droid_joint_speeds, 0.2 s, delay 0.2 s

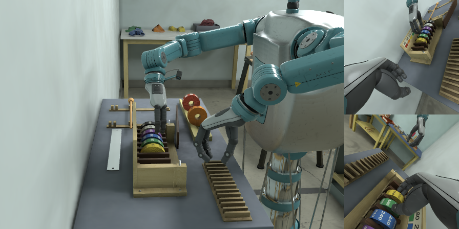R joints 81 9 -85 75 93 -56 -30, 469 88 149, 1 0 -100, -1 100 0, 37, tips 15 21 125, 24 72 126, 6 73 126. L joints 43 110 -56 122 110 -33 -22, 350 424 204, 0 0 -100, -88 48 0, 24, tips 15 -27 124, 24 -66 125, 6 -67 126. Torso joints 382. Base. Camera 530 1236 601, -8 -94 -34, -100 8 3

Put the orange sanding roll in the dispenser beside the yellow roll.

[-0.10, 0.83, 0.03, 0.94, -0.13, 0.03, 0.13, 0.63, 0.000, 0.000, 0.000, 0.000, 0.000, 0.000, 0.000, 0.000, 0.000, 0.00, 0.00, 0.00, 0.00, 0.00, 0.00, 0.00, 0.75, 0.000, 0.000, 0.000, 0.000, 0.000, 0.000, 0.000, 0.000, 0.000, 0.000, 0.000, 0.000, 0.00]
